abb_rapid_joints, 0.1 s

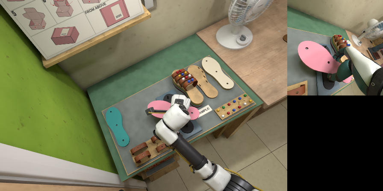R joints 35 -4 77 -34 -89 51, 579 -289 130, 1 -1 -100, 56 -83 1, 54, tips 15 7 124, 24 77 126, 6 75 125, -10 43 56, -22 42 51. Torso joints 451. Base. Camera 361 -45 896, 44 -23 -87, -70 -70 -17
MoveAbsJ [35.0,-3.7,77.1,-34.0,-89.3,51.2], vmax, fine, tool0;
g_MoveTo 54.1;
Set_thumb [15.4,7.0,124.4];
Set_index [24.0,77.3,125.6];
Set_middle [6.5,74.8,125.4];
Set_ring [-9.7,43.1,55.8];
Set_little [-21.8,41.8,51.0];
Set_torso [450.6];
Set_base [0.0,0.0,0.0];

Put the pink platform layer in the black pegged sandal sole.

MoveAbsJ [37.8,-4.0,71.6,-37.7,-92.8,60.6], vmax, fine, tool0;
g_MoveTo 38.7;
Set_thumb [16.0,18.1,124.2];
Set_index [23.8,73.0,125.2];
Set_middle [6.2,69.6,124.1];
Set_ring [-9.8,43.3,55.6];
Set_little [-21.2,41.1,51.2];
